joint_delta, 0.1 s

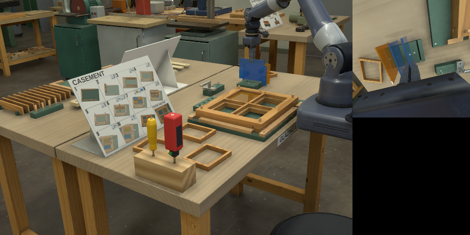R joints 26 50 62 0 69 -29, 562 -246 149, -1 0 -100, -4 100 0, 3. Torso joints 571. Base. Camera -342 1530 642, 58 -73 -38, -79 -61 -4

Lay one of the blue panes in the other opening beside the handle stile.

R477443550487532435497 B500500500
